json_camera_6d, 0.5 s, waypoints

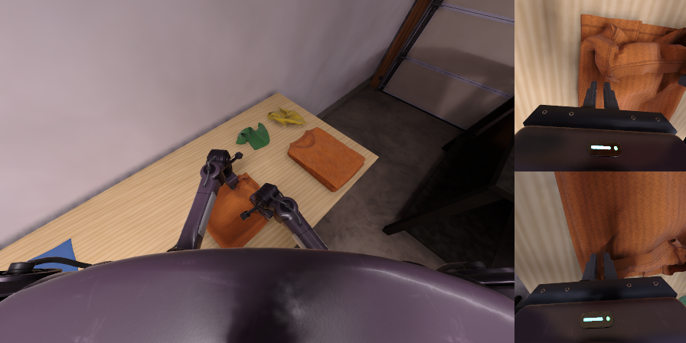R 15 172 746, -8 44 89, -66 -69 29, 12. L -121 67 804, 9 55 83, 66 59 -46, 12. Base. Head 0 58. Camera 1577, 0 -53 -85
{"right": {"position": [0.015, 0.172, 0.746], "rotation": [-0.746, 0.567, -0.348, -0.661, -0.693, 0.287], "gripper": 0.012}, "left": {"position": [-0.121, 0.067, 0.804], "rotation": [0.743, -0.592, 0.313, 0.664, 0.590, -0.460], "gripper": 0.012}, "base": [0.000, 0.000, 0.000], "head": [0.000, 1.014]}

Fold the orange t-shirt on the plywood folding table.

{"right": {"position": [0.021, 0.174, 0.760], "rotation": [-0.746, 0.572, -0.340, -0.662, -0.693, 0.285], "gripper": 0.012}, "left": {"position": [-0.113, 0.077, 0.819], "rotation": [0.743, -0.595, 0.308, 0.663, 0.587, -0.465], "gripper": 0.012}, "base": [0.000, 0.000, 0.000], "head": [0.000, 1.014]}
